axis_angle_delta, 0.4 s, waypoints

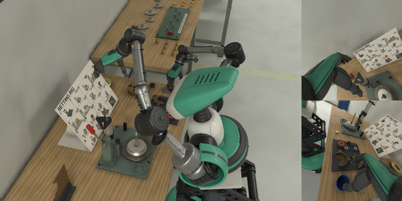R 224 -517 75, -14 11 -98, 62 79 0, 69, tips 15 5 125, 24 89 126, 6 89 125, -10 41 66, -21 39 60. L 490 -79 481, 0 0 -100, -100 0 0, 96, tips 15 12 123, 21 -106 124, 4 -106 125, -13 -107 122, -28 -104 102. Base. Camera 196 986 1321, 9 -73 -67, -99 -13 1

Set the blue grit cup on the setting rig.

right position: -1.8 -2.1 -1.2; rotation: -0.61 0.27 0.75 0.7; gripper: 7.0; thumb: 0.0 0.0 0.0; index: 0.0 0.0 0.0; middle: 0.0 0.0 0.0; ring: 0.0 0.0 0.0; little: 0.0 0.0 0.0
left position: 0.0 0.0 0.0
